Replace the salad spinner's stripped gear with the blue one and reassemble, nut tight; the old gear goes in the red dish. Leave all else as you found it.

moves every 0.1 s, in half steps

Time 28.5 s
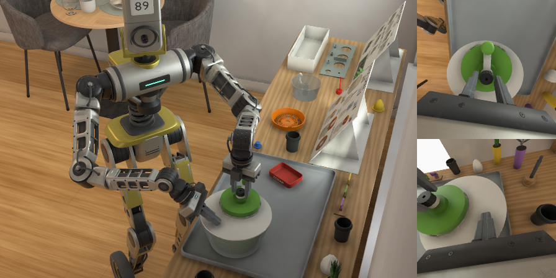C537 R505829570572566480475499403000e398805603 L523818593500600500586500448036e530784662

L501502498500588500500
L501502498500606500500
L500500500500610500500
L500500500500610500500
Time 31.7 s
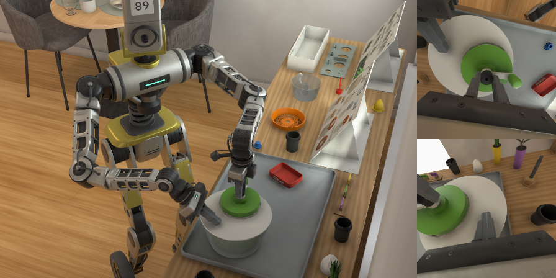C537 R505829570572566480475499403000e398805603 L523819593500600500530500595026e535775663

L499500497500388500500
L499500497500388500500
L499500497499388502500
L499500497499388502500
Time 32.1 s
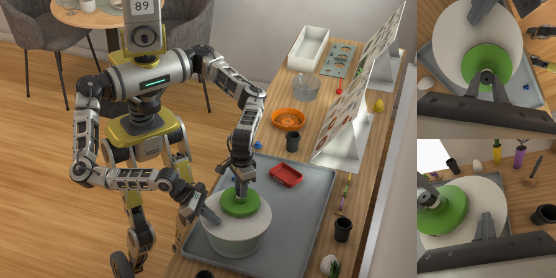C537 R505829570572566480475499403000e398805603 L523819593500600500450501587026e534775663

L499500497500388500500
L499500497499388502500
L501500498499388502500
L501500498499388502500e496514498
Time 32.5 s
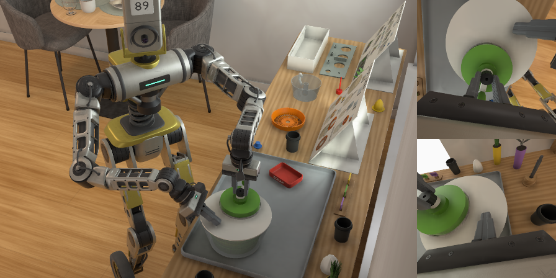C537 R505829570572566480475499403000e398805603 L523819593501600500402501521026e534776663

L501500498499388502500
L501500498500388500500
L501500498500388500500
L501500498499388502500
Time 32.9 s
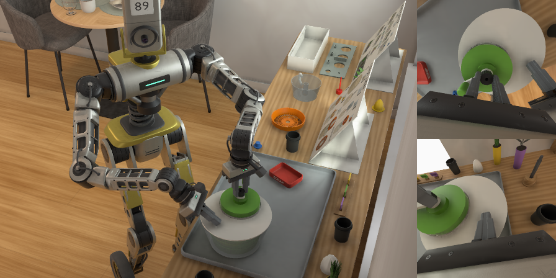C537 R505829570572566480475499403000e398805603 L523818593500600500419500442026e533779663

L501500498500388500500
L501500498500388500500
L503500499498388499500
L503500499498388499500
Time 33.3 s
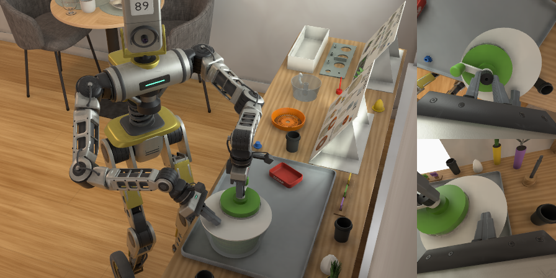C537 R505829570572566480475499403000e398805603 L523818593500600500489500401026e532780662

L503500499500388500500
L503500499500388500500e491518501
L502500501498388499500
L500500500500388500500
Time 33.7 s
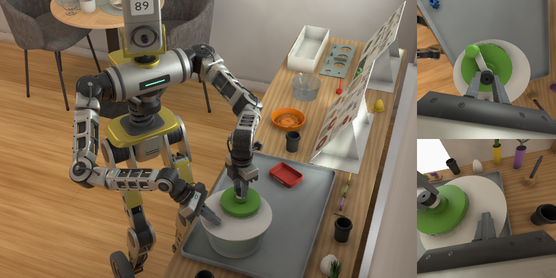C537 R505829570572566480475499403000e398805603 L523818593500600500566500425026e531783662

L500500500500396500500
L500500500500434500500
L500500500500476500500
hold
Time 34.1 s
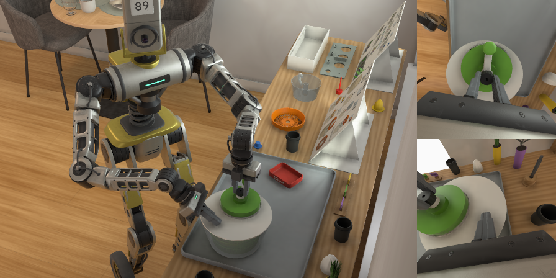C537 R505829570572566480475499403000e398805603 L523818593500600500590500456026e530784662

hold
L500500500500504500510
L500500500500514500500
L501500498500550500500
L501502498500588500500
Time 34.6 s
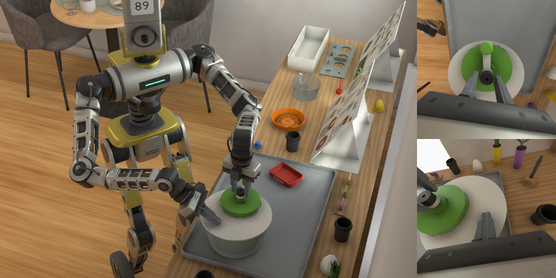C537 R505829570572566480475499403000e398805603 L523818593500600500581500442036e530783662

L501502498500606500500
L500500500500610500500
L500500500500610500500
L501500498498610499500
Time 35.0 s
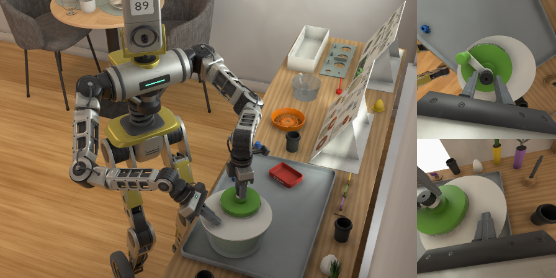C537 R505829570572566480475499403000e398805603 L523818593500600500514500401036e532781662

L501500498498612499500
L501502498500612500500
L503502499500610500500
L500500500500610500500
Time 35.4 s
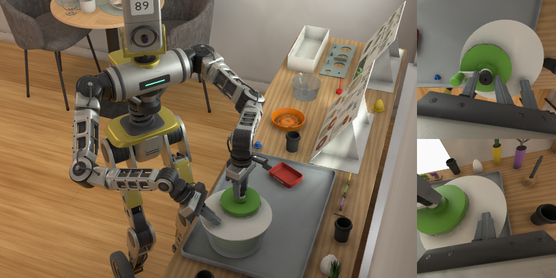C537 R505829570572566480475499403000e398805603 L523818593500600500445500417036e533779663

L500500500500610500500
L501500498500610500500
L501502498500610500500e500498500
L501500498500612500500
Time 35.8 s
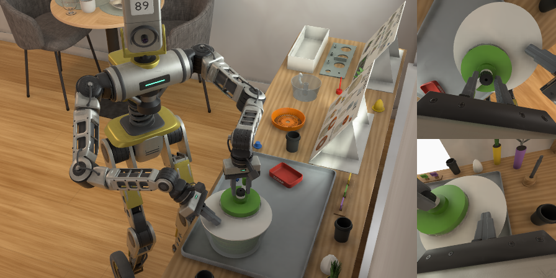C537 R505829570572566480475499403000e398805603 L523818593500600500400500493036e534777663

L500502500500612500500
L500500500500610500500
L501500498500610500500
L501500498500610500500
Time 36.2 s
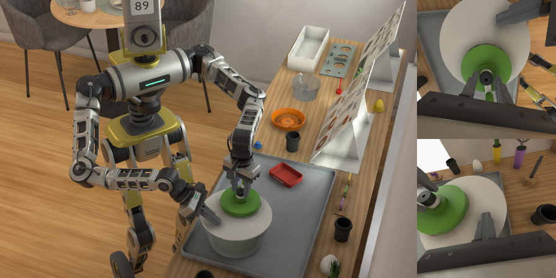C537 R505829570572566480475499403000e398805603 L523818593500600500428500569036e534776663

L500502500500610500500
L500502500500612500500
L501500498500612500500
L501500498500610500500
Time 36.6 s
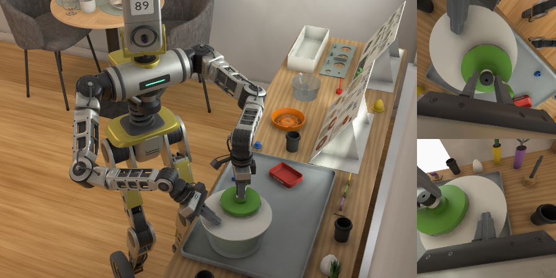C537 R505829570572566480475499403000e398805603 L523818593500600500502500600036e535774663

L501502498500610500500
L500502500500610500500
L502500501500610500500
L501500498500604500464e498504499
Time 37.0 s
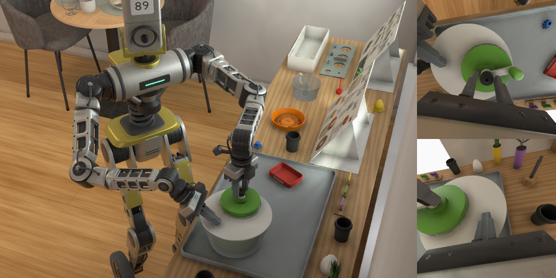C537 R505829570572566480475499403000e398805603 L523818593500600500575500566036e535773664

L501500498500568500500
L500502500500522500500
L500502500500462500500
L500502500502414501500
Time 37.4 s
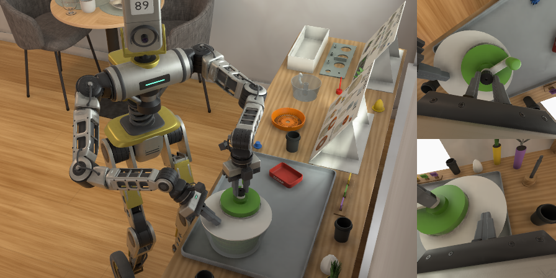C537 R505829570572566480475499403000e398804603 L523818593500600499585500552027e535774664

L500502500502392501500
L498502499500388500500
L498502499500388500500
L499502497500388500500
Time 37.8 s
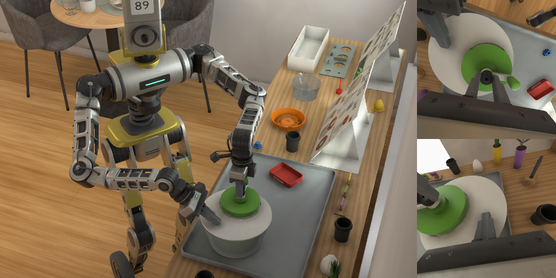C537 R505829570572566480475499403000e398805603 L523818593500600500531500595027e535774663

L499502497500388500500
L499502497499388502500
L499502497499388502500
L499502497500388500500
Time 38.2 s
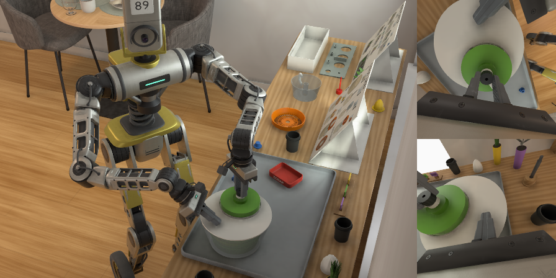C537 R505829570572566480475499403000e398805603 L523818593500600500441500581027e534775663

L499502497500388500500
L499502497500388500500e494514498
L499502497500388500500
L499502497500388500500
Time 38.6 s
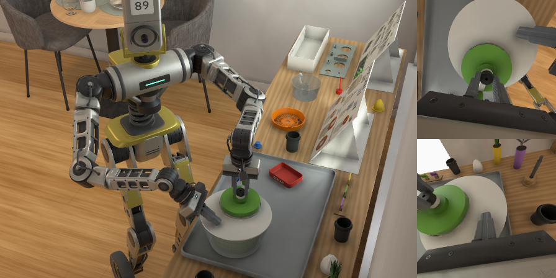C537 R505829570572566480475499403000e398805603 L523818593500600500402500521027e534777663

L502502496500388500500
L502502496500388500500
L501502498500388500500
L501502498498388499500
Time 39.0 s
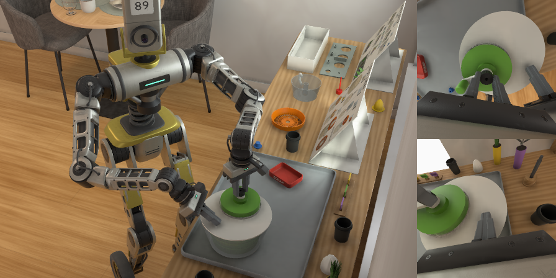C537 R505829570572566480475499403000e398805603 L523818593500600500425500434027e533778663

L501502498500388500500
L501502498500388500500
L501502498500388500500
L501500498500388500500e493512497
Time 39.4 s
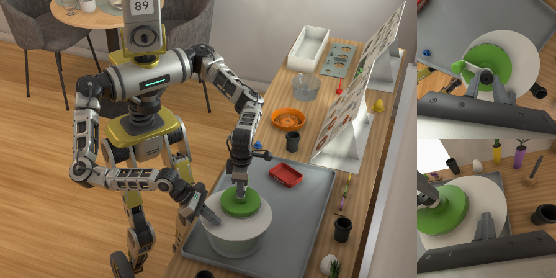C537 R505829570572566480475499403000e398805603 L523818593500600500499500400027e532780662

L501500498500388500500
L501498498500388500500
L501498498500388500500
L500500500500396500500
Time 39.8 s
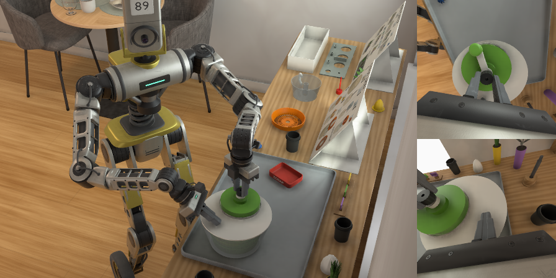C537 R505829570572566480475499403000e398805603 L523818593500600500574500432027e531782662

L500500500500434500500
hold
hold
hold
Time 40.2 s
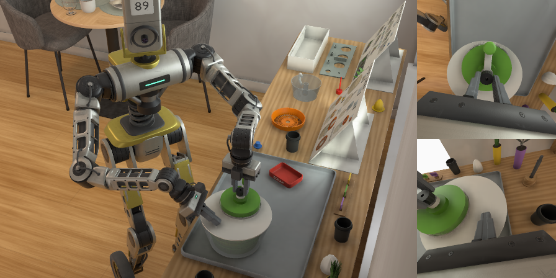C537 R505829570572566480475499403000e398805603 L523817593500600500590500456027e530783662

R498494499 L501486498
R498478499 L501474498500504500500
R500458500504506506500 L494480500500530500500
R495452502506512511540 L485492500500558500500
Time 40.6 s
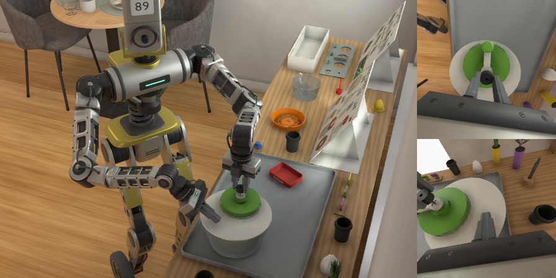C537 R505825570570568480473500404000e399802602 L522814593500600500585500448027e530780661

R482456512507516514540 L481498499500580500500
R463466521510518517540 L477502497500594500500e506482502
R440476535513524521539 L469506496500600500500e506476502
R421480549513528525500 L462510497500602500500
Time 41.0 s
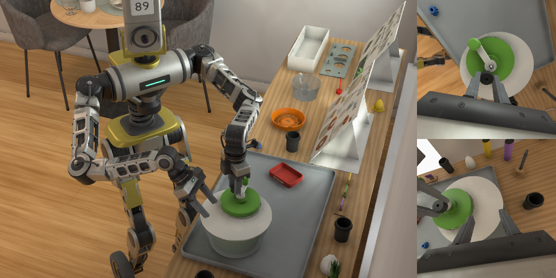C537 R497817575558578477459503409069e398797599 L517814592501600500535500406027e531777661

R407480561514530528500 L456514497500602500500
R401480565516532530500 L454516496500602500500
R405482560516530528500 L452516495500600500500
R417484554515526526500e484474491 L450516494499600502500
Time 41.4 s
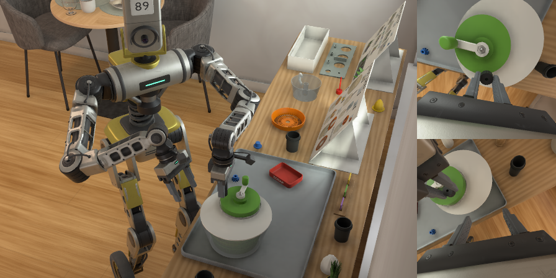C537 R477813588536590475439502421070e392793598 L507817592501600500461500408027e528777659

R437486543511520520500e487464490 L457518495499602502500
R454492533509516515500e484466491 L462520497500602500500
R469496522507510509500e492470494 L473522497500600500500
R479498513506506507500e491480496 L479522498500602500500
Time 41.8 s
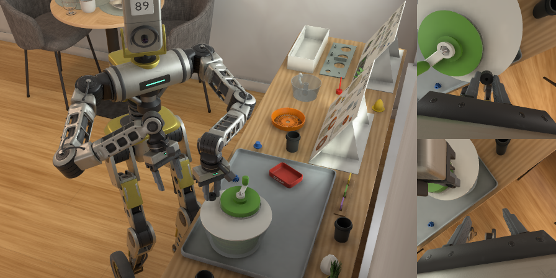C537 R466810596522595478429500429070e389786596 L499822591500600500408500460027e525778658

R491498505503502503500 L488522497500602500500
L494522500500602500500
L497522501500600500500
R502500501 L500520500500600500500
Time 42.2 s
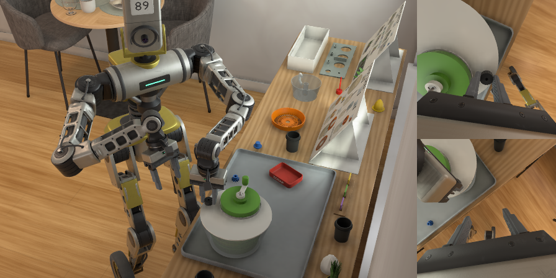C537 R465810596521595479428500430070e388785596 L497826591500600500406500534027e524778657

L500516500500602500500
L500512500500600500500
L500508500500590500500
L500506500499572502500
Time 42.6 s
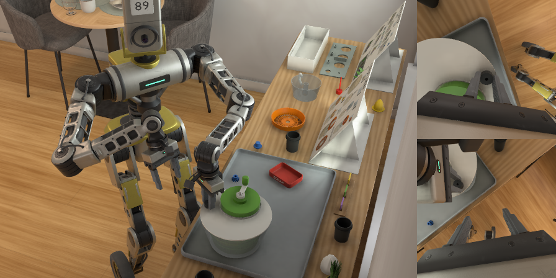C537 R465810597521595479428500430070e388785596 L497829591500600500452500588027e524778658

L501504498499542502500
L500502500500516500515
L500500500
L500500500
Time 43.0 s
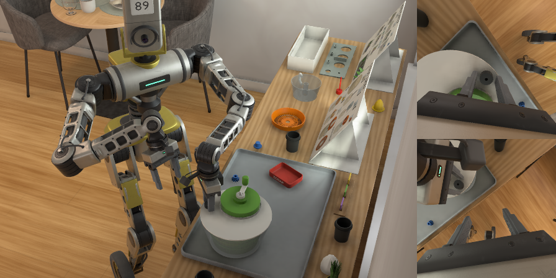C537 R465810597521595479428500430070e388785596 L497830591500600500470500595042e525778658

hold
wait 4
L499500502
hold
hold
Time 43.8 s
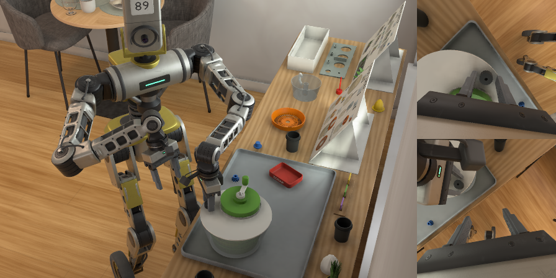C537 R466810597521595479429500430070e388785596 L497830591500600500470500595042e525778658

hold
L500482500499496502500
L500464500497490503500
L503452499493476506500e518488510
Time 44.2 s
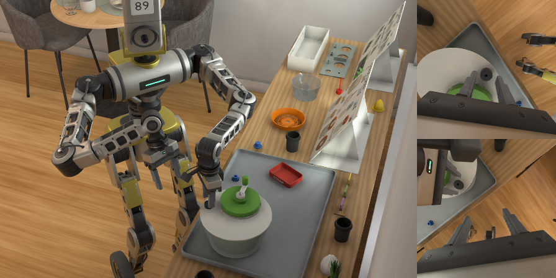C537 R465810597521595479429500430070e388785596 L497825591498600498464501593042e526777658

L512452498489462511504e528496516
L537458500485448515500
L561464504481438520500
L578470506480432522500
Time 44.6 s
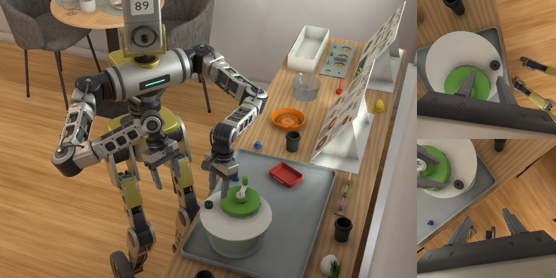C537 R466810597521595479429500430070e388785596 L507816591489598483430505571046e536777665

L582474506481434520500
L570480503484446517500
L555486503488458512500
L536490502492472508500
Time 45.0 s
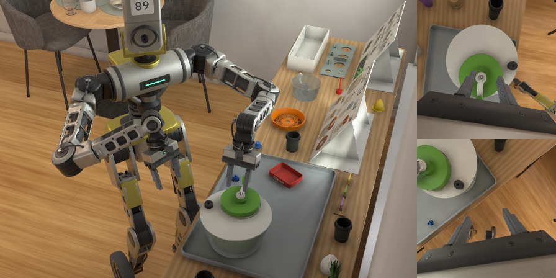C537 R466810597521595479429500430070e388785596 L521812592487594468408501539046e547779675

L521492502496484505500
L508498501497492501500
hold
hold
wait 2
